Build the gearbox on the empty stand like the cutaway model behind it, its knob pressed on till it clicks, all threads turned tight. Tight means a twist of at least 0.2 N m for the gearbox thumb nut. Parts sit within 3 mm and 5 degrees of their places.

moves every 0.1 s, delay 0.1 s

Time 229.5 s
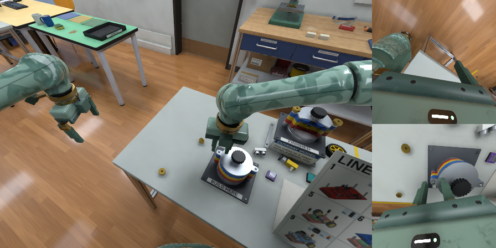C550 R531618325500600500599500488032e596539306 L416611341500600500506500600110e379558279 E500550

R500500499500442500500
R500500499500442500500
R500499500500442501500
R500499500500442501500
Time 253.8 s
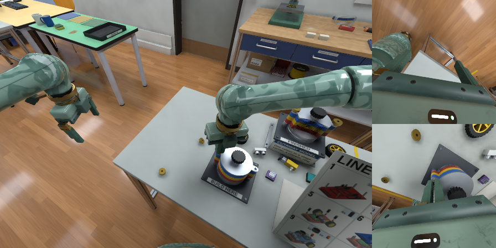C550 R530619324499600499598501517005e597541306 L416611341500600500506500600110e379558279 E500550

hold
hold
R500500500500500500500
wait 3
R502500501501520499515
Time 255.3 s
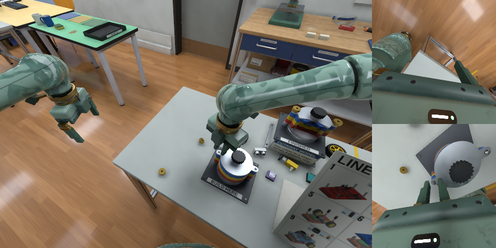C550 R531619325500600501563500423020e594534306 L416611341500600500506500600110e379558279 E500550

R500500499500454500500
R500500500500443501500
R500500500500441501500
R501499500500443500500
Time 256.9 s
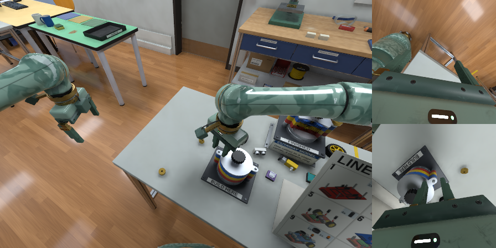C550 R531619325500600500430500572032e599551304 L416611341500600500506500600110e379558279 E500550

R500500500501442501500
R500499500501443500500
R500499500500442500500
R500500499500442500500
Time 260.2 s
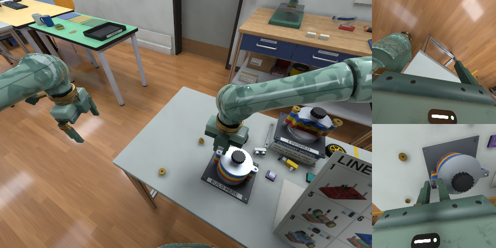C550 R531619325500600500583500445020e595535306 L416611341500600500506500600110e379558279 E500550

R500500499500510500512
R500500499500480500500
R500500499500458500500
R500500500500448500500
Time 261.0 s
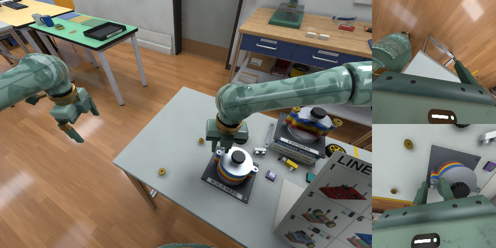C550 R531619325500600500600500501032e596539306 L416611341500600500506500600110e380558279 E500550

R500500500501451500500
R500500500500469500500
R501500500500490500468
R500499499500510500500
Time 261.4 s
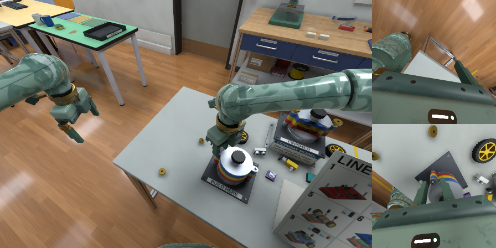C550 R531619325500600500578500562032e597543305 L416611341500600500506500600110e379558279 E500550

R500499499500523500500
R502499501500526500500
R502499501500524500500
R502499502500523499500
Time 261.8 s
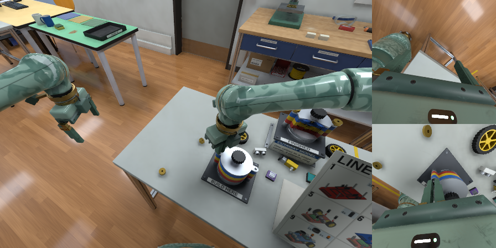C550 R530619324499600500591501543005e597542305 L416611341500600500506500600110e380558279 E500550

R502499502500521499500
R502499502501514499500
hold
hold
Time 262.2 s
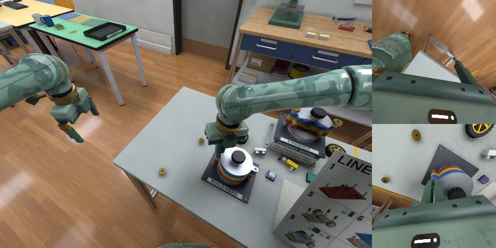C550 R530619324499600499598501517005e597540306 L416611341500600500506500600110e380558279 E500550

R502499502501508499500
R502499502501514499500
R502499502500517500500
R502499502500516500500
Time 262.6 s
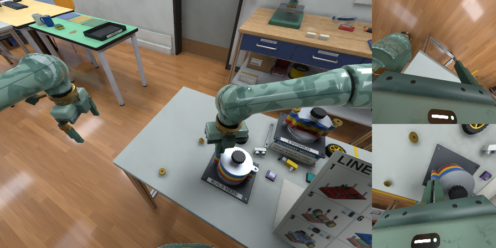C550 R530619324500600500600500508005e596540306 L416611341500600500506500600110e380558279 E500550

R502499502501511499500
R502499502501505499500
hold
hold
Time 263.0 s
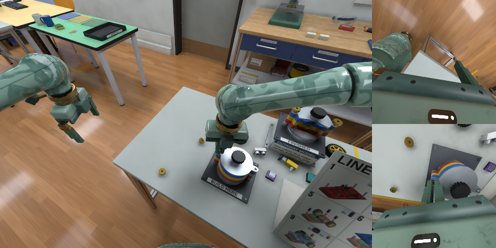C550 R530619324499600500600501494005e596539306 L416611341500600500506500600110e380558279 E500550

R502499502501510499500
R502499502501519499500
R502499501500523499500
R502499501500522500500
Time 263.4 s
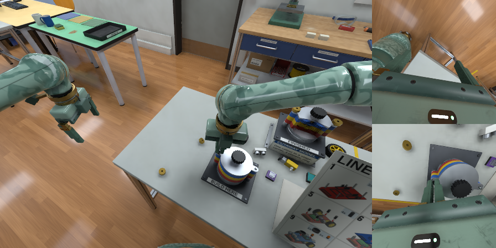C550 R530619324500600500598500481005e596538306 L416611341500600500506500600110e380558279 E500550

R502499501501515500500
hold
hold
hold
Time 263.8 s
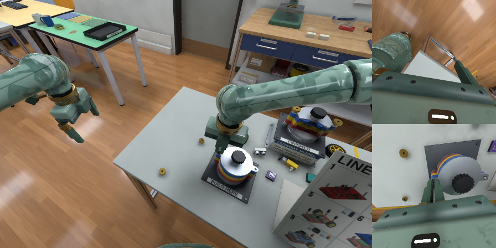C550 R530619325499600500592501462005e596537306 L416611341500600500506500600110e380558279 E500550

R502499501500509499500
R502499501500516499500
R502499501500518499500
R502499501500517500500
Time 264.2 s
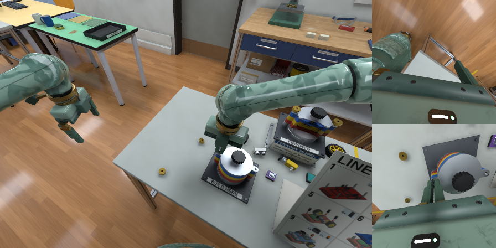C550 R530619325500600500588500452005e595536306 L416611341500600500506500600110e380558279 E500550

R502499501500512500500
hold
hold
R500500500500500500500
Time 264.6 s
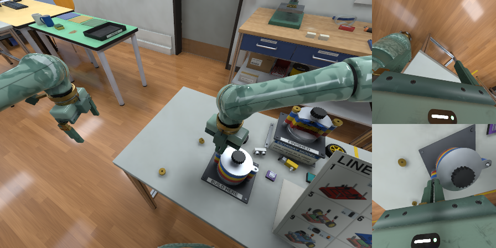C550 R530619325499600500579500439005e595536306 L416611341500600500506500600110e380558279 E500550

hold
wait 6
R500500500500500500527
hold
hold
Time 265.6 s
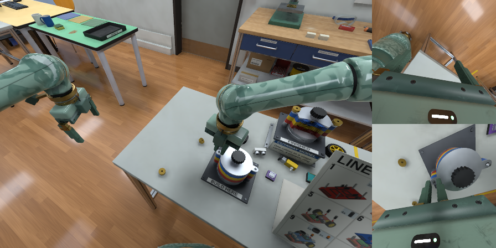C550 R530619325499600500579500439029e595536306 L416611341500600500506500600110e379558279 E500550

hold
R500499499
R500499499501487500500
R501499500501466500500
R501499500501452500500
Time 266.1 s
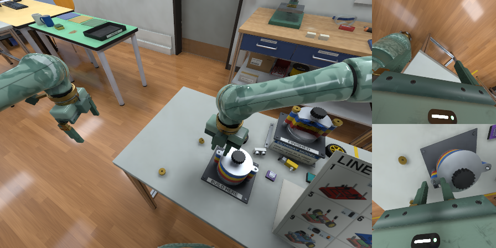C550 R530619325499600500587501451032e595536306 L416611341500600500506500600110e379558279 E500550

R501500500500447500500
R500500500500447500500
R500500500500447500500
R500499499501446500500
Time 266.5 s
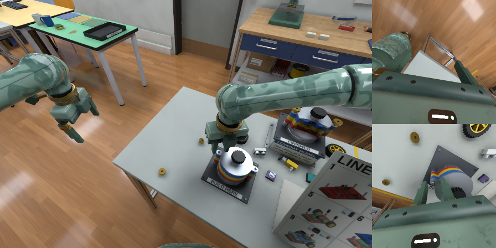C550 R530619325500600500597500525032e596540306 L416611341500600500506500600110e379558279 E500550

R500500499500446501500
R500500500500460500500
R500500500500481500468
R500499500500503500500
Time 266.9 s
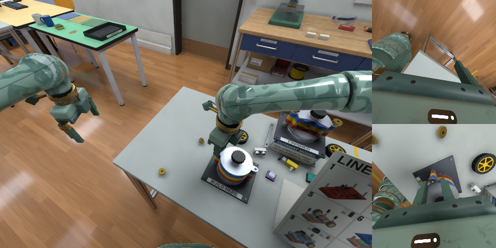C550 R530619325500600500562500578032e597544305 L416611341500600500506500600110e379558279 E500550

R500499499500519500500
R502499502501526499500
R502499501500528500500
R502500502500522500500
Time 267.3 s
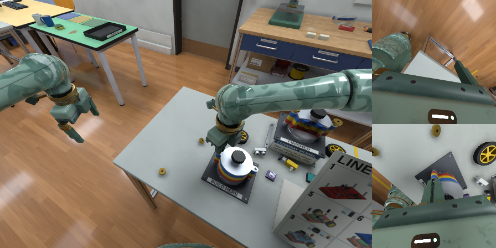C550 R530619324499600500580501560005e597543305 L416611341500600500506500600110e380558279 E500550

R502499502501511499500
R502499502501504499500
hold
hold
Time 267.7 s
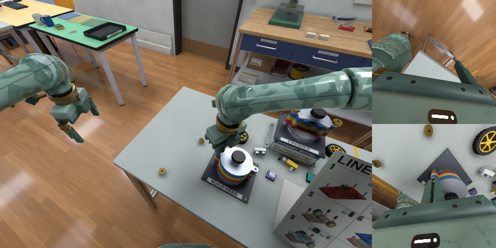C550 R530619324499600499587501548005e597542305 L416611341500600500506500600110e380558279 E500550

R502500502501509499500
R502500502501517499500
R502500502501521499500
R502500502500520500500
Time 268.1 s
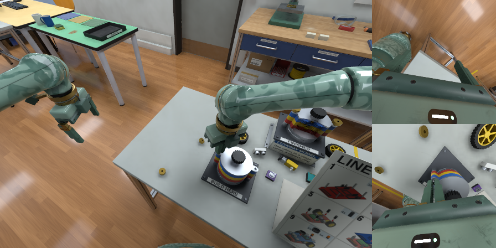C550 R530619324500600500594500535005e597541306 L416611341500600500506500600110e380558279 E500550

R502500502500513500500
hold
hold
R502500502501508499500
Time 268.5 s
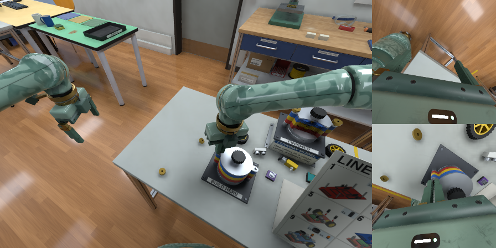C550 R530619324499600499598501522005e597540306 L416611341500600500506500600110e380558279 E500550

R502500502501515499500
R502500502501517499500
R502500502501516499500
R502500502501510499500
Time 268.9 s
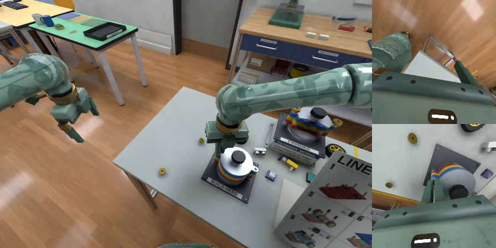C550 R530619324499600500600501504005e596539306 L416611341500600500506500600110e380558279 E500550

hold
hold
R502500502500510500500
R502500502500518499500
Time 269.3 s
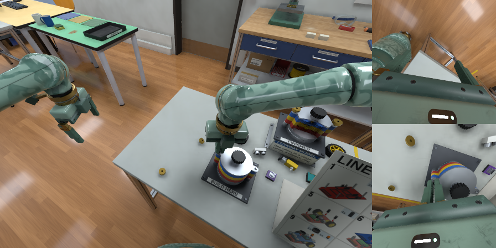C550 R530619324499600500600501497005e596539306 L416611341500600500506500600110e380558279 E500550

R502500502501521499500
R502500501501520499500
R502500501501513500500
hold
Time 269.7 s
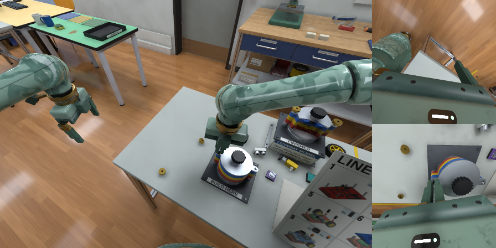C550 R530619324500600500596500471005e595537306 L416611341500600500506500600110e380558279 E500550

hold
R502500501500508499500
R502500501500515499500
R502500501500518499500
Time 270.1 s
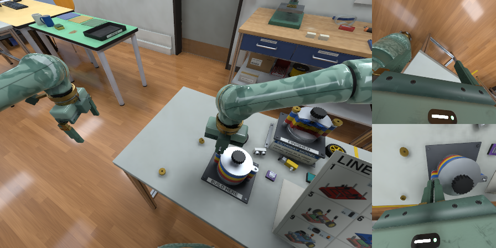C550 R530619325500600500593500463005e595537306 L416611341500600500506500600110e380558279 E500550

R502500501500517500500
R501500501501511500500
hold
R501500501500502499500
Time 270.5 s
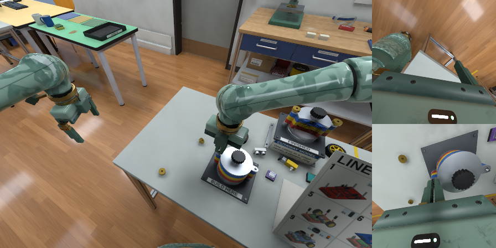C550 R530619325499600500585501447005e595536306 L416611341500600500506500600110e380558279 E500550

hold
hold
R501500501501501500527
hold
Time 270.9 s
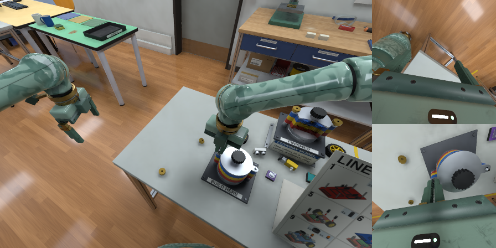C550 R530619325500600500585500447005e595536306 L416611341500600500506500600110e380558279 E500550

hold
hold
R500499499500496500500
R500499499500478500500
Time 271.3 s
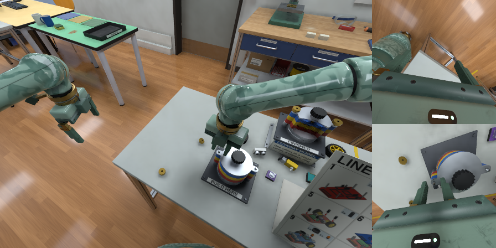C550 R531619325500600500585501447032e595536306 L416611341500600500506500600110e380558279 E500550

R500499499500459500500
R500500500500449500500
R500500500500447500500
R501500500500446501500
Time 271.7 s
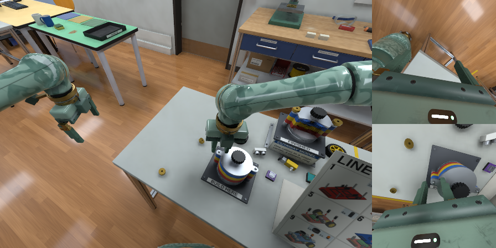C550 R530619325500600500600500503032e596538306 L416611341500600500506500600110e379558279 E500550

R500499499500446501500
R500500499501447500500
R500500500501450500500
R500500500500468500500
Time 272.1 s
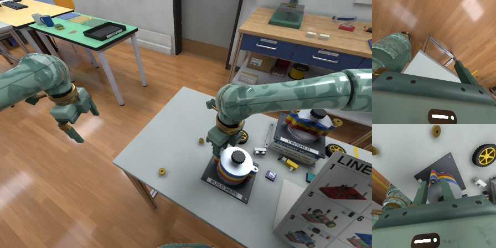C550 R531619325500600500569500573032e597543305 L416611341500600500506500600110e379558279 E500550

R500499500500490500468
R500500499500509500500
R500500499500521500500
R502500502501527499500
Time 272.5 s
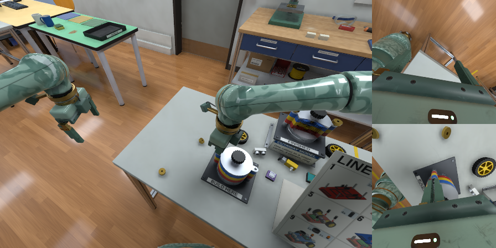C550 R530619324500600500562500579005e598544305 L416611341500600500506500600110e380558279 E500550

R502500502500527500500
R501500502500517500500
hold
hold
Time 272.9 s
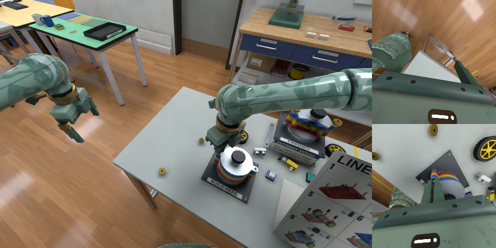C550 R530619324499600499581501559005e597542305 L416611341500600500506500600110e380558279 E500550

R500500500500500500500
hold
hold
hold
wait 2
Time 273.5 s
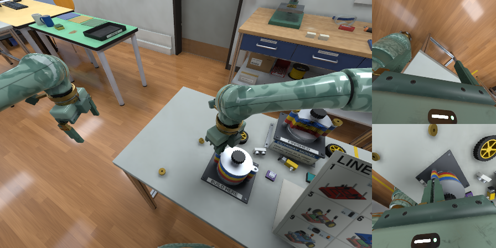C550 R530619324499600499581501558005e597542305 L416611341500600500506500600110e379558279 E500550

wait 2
R500500500500504500515
R501500501501522499500
R501500502501538499500
R501499501500535500500
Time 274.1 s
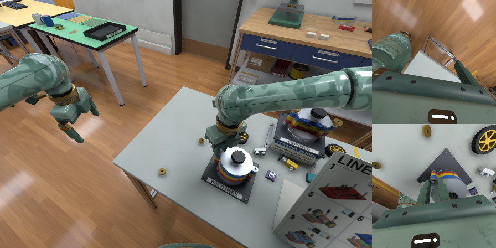C550 R530619324500600500592500540020e597542305 L416611341500600500506500600110e379558279 E500550

R501499500500525500500
R500499499500518500500
R499499499500516500500
R500499500500516500500
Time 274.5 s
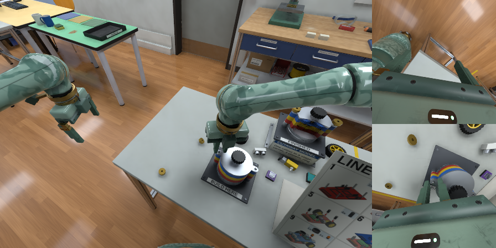C550 R531619325500600500600500504020e596539306 L416611341500600500506500600110e379558279 E500550

R500500500500519500500
R500500499500530500500
R500500499500543500500
R501499499499549499500
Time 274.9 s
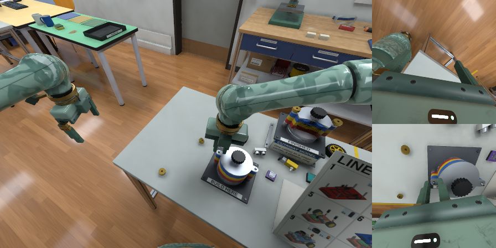C550 R531619325500600501594500467020e595537306 L416611341500600500506500600110e379558279 E500550

R500499499499547499500
R500499500500530500500
R500500500500508500512
R500500500500478500500
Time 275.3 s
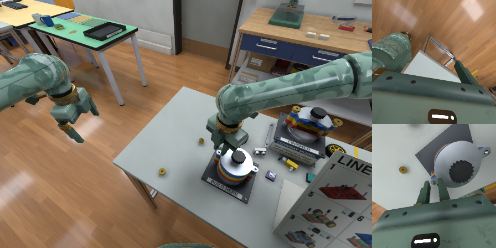C550 R531619325500600500564500423020e594534306 L416611341500600500506500600110e380558279 E500550

R500500500501454501500
R500499499501443501500
R500499499500442500500
R500500500500442500500
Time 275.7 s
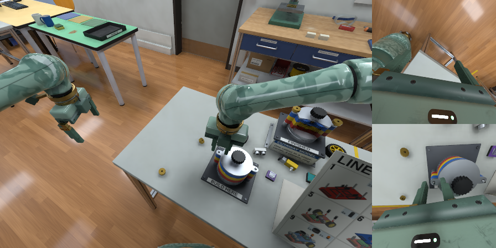C550 R530619325500600500597500477032e595537306 L416611341500600500506500600110e379558279 E500550

R500500500500441501500
R500500499500442501500
R500500499501442500500
R500499500501442500500
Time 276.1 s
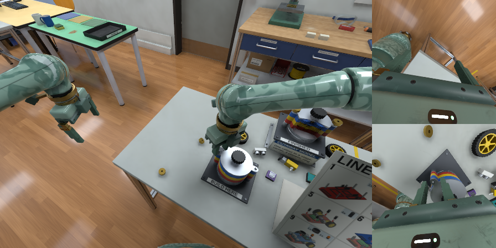C550 R530619325500600500581500559032e597542305 L416611341500600500506500600110e379558279 E500550

R500499500500442500500
R500499500500442500500
R500500500500442501500
R500500499500441501500
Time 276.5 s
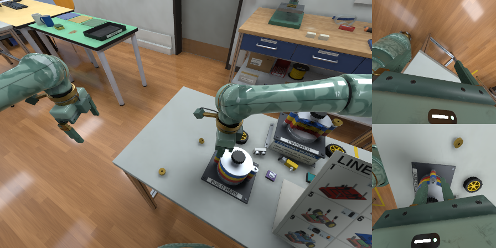C550 R530619325500600500509500600032e598546305 L416611341500600500506500600110e379558279 E500550

R500500499501442500500
R500500499501442500500
R500499500501442501500
R500500500500442501500
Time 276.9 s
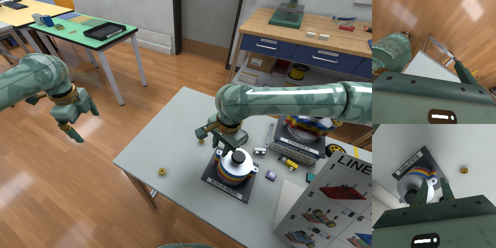C550 R531619325500600500431500572032e599551304 L416611341500600500506500600110e380558279 E500550

R501500500500441500500
R500500500501443500500
R500499500501442501500
R500499500501441501500
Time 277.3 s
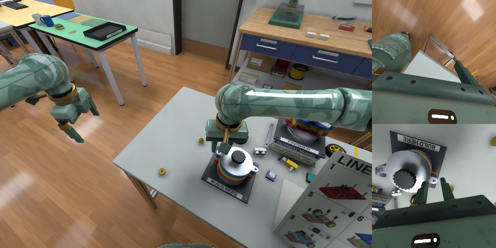C550 R531619325500600500400500494032e599555303 L416611341500600500506500600110e380558279 E500550

R500500499500446500500
R500500499500465500500
hold
hold
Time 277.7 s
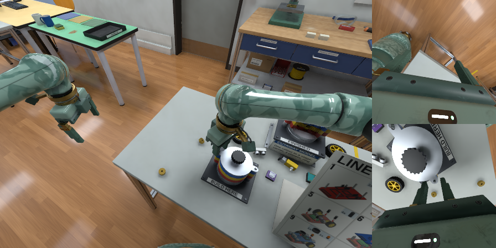C550 R531619325500600500423500437032e599558302 L416611341500600500506500600110e380558279 E500550

R500499500500500500500
hold
hold
R500500499500524500488
R500500499500548500500
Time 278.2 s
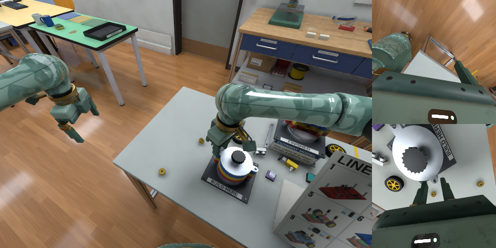C550 R531619325500600500421500439032e599558302 L416611341500600500506500600110e379558279 E500550

R500500500500558499500
R500500500500558499500
R500499499500558500500
R501499499500559500500
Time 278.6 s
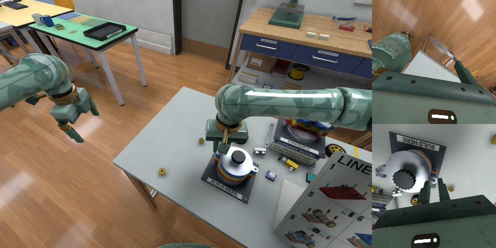C550 R531619325500600500402500519020e599555303 L416611341500600500506500600110e380558279 E500550

R501500499499558500500
R500499500499558500500
R500499500500557499500
R500499499500559499500
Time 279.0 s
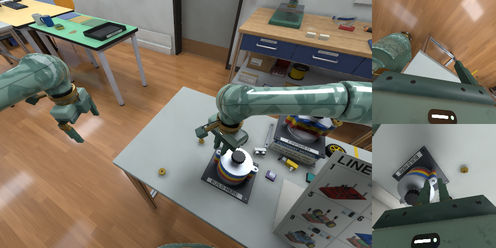C550 R531619325500600500449500586020e599550304 L416611341500600500506500600110e379558279 E500550

R500500499500558500500
R500500499499558500500
R500500500499558500500
R500499500500558499500
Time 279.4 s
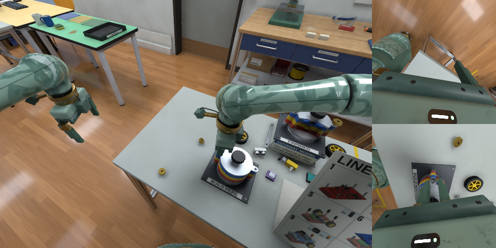C550 R531619325500600500532500595020e598546305 L416611341500600500506500600110e379558279 E500550

R500499500500559499500
R500499499500558500500
R500500499500557500500
R500500499499558500500
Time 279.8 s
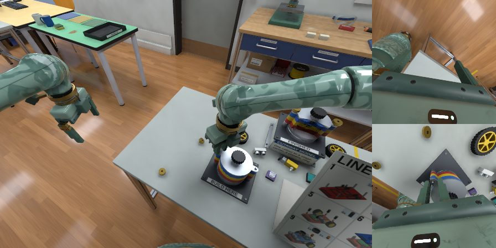C550 R531619325500600501593500538020e597541305 L416611341500600500506500600110e380558279 E500550

R500500499499559500500
R500499499500558499500
R501499499500558499500
R500499500500554500500
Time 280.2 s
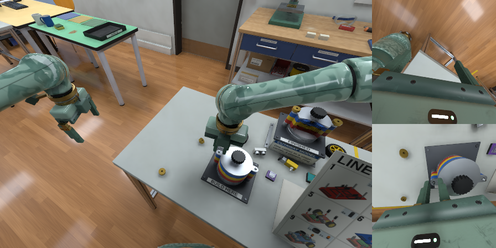C550 R531619325500600500589500454020e595536306 L416611341500600500506500600110e379558279 E500550

R500499500500534500500
R500500500500510500512
R500500499500481500500
R500499499500458501500
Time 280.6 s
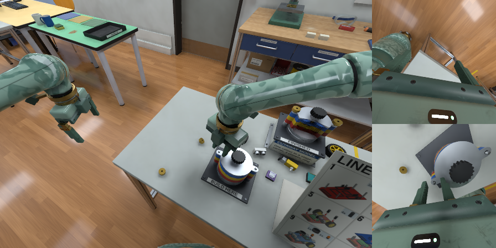C550 R531619325500600500567500426032e594533306 L416611341500600500506500600110e380558279 E500550

R500499500500448501500
R500500500500446500500
R500500500501446500500
R500500499501447501500
